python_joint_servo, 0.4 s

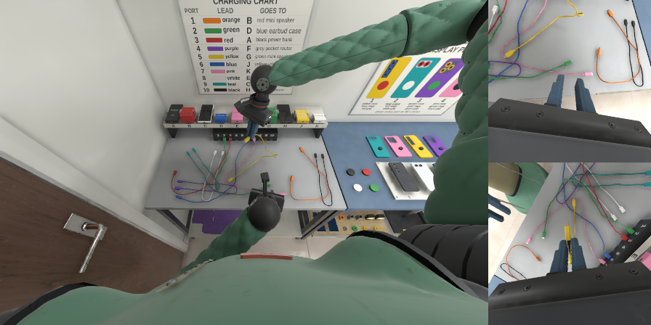R joints 107 44 -121 122 104 -59 -60, 605 -120 1059, -15 21 -97, 78 63 1, 8. L joints 1 8 -62 136 -21 -95 31, 401 -151 945, 61 -28 -74, -41 -91 1, 21. Torso joints 801. Base. Head -9 54. Camera 132 -16 1550, 57 -9 -82, -16 -99 0
right.servo_j([1.872, 0.766, -2.113, 2.127, 1.819, -1.031, -1.056])
right.gripper.move(0.008)
left.servo_j([0.020, 0.132, -1.084, 2.375, -0.361, -1.649, 0.541])
left.gripper.move(0.021)
torso.move(0.801)
base.move(0.000, 0.000, 0.000)
head.move(-0.164, 0.948)

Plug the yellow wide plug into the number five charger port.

right.servo_j([2.037, 0.759, -2.078, 2.141, 1.853, -1.205, -1.093])
right.gripper.move(0.000)
